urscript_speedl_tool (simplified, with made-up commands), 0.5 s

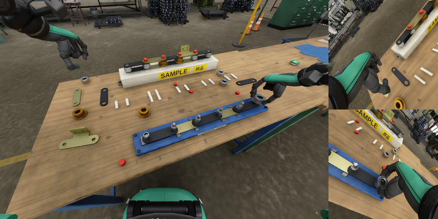R 408 330 339, -1 100 -2, -35 2 94, 35, tips 15 21 124, 23 70 125, 6 71 125, -10 42 56, -22 42 51. L -303 207 388, -1 100 1, 0 1 -100, 29, tips 16 -16 107, 16 -77 107, 6 -43 74, -10 -40 66, -21 -39 60. Base. Head 0 40. Camera 391, 0 77 64, 100 0 0

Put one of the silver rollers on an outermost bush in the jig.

right: speedl(in_tool([-0.001, -0.001, 0.032, 0.00, 0.00, 0.00]), a=5)
right: rq_move(192)
right: set_thumb([-0.001, -0.023, 0.004])
right: set_index([0.002, 0.010, 0.002])
right: set_middle([0.000, 0.009, 0.003])
right: set_ring([0.000, 0.000, 0.000])
right: set_little([0.000, 0.000, 0.000])
left: speedl(in_tool([0.000, 0.000, 0.000, 0.00, 0.00, 0.00]), a=5)
left: rq_move(177)
left: set_thumb([0.000, 0.000, 0.000])
left: set_index([0.000, 0.000, 0.000])
left: set_middle([0.000, 0.000, 0.000])
left: set_ring([0.000, 0.000, 0.000])
left: set_little([0.000, 0.000, 0.000])
set_base([0.000, 0.000, 0.000])
set_head([0.00, 0.00])
